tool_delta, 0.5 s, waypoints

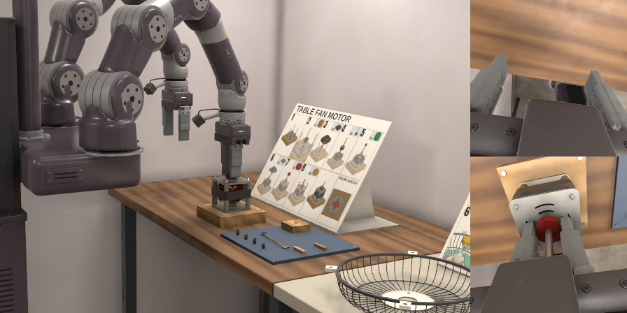R -3 375 1814, 0 100 0, 49 -1 -87, 29. L -161 321 2059, 0 100 0, 49 0 -87, 94. Base. Camera 493, 0 18 98, 100 -2 0

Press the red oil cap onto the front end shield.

R499500501500500500511 L500500499500500500500 B500500500
